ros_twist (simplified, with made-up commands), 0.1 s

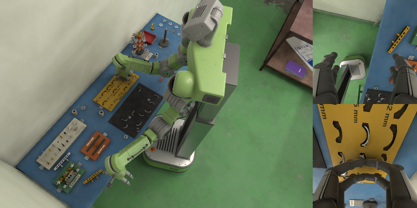R 458 -161 17, -4 -19 -98, 98 -21 0, 0, tips 19 -7 131, 18 6 131, -18 6 131, -18 -6 131. L 297 532 129, 0 0 -100, 98 -18 0, 126, tips 18 74 147, 18 -74 147, -18 -74 147, -18 74 147. Base. Camera 150 791 1505, 2 -47 -88, -97 -21 9

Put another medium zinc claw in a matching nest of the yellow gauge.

right_twist: {linear: {x: 0.004, y: 0.002, z: -0.014}, angular: {x: 0.00, y: 0.00, z: 0.00}}
right_gripper: {position: 0.000}
right_thumb: {thumb_x: 0.000, thumb_y: 0.000, thumb_z: 0.000}
right_index: {index_x: 0.000, index_y: 0.000, index_z: 0.000}
right_middle: {middle_x: 0.000, middle_y: 0.000, middle_z: 0.000}
right_ring: {ring_x: 0.000, ring_y: 0.000, ring_z: 0.000}
left_twist: {linear: {x: 0.000, y: 0.000, z: 0.000}, angular: {x: 0.00, y: 0.00, z: 0.00}}
left_gripper: {position: 0.126}
left_thumb: {thumb_x: 0.000, thumb_y: 0.000, thumb_z: 0.000}
left_index: {index_x: 0.000, index_y: 0.000, index_z: 0.000}
left_middle: {middle_x: 0.000, middle_y: 0.000, middle_z: 0.000}
left_ring: {ring_x: 0.000, ring_y: 0.000, ring_z: 0.000}
cmd_vel: {linear: {x: 0.000, y: 0.000}, angular: {z: 0.00}}
